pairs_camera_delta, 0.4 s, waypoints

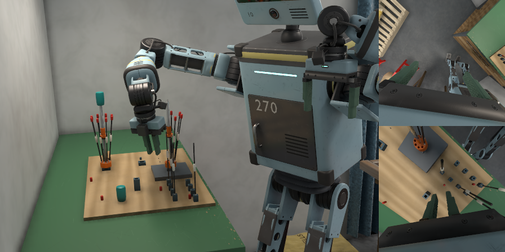R -122 83 1538, 17 90 41, 89 4 -45, 21. L 336 -40 1086, 4 97 25, -65 -17 74, 110. Base. Camera 625, -4 -97 -25

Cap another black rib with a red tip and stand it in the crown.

R: position x=+7 y=+80 z=+20 rotation rx=+6.9 ry=+33.4 rz=+6.0 | L: position x=+0 y=+0 z=+0
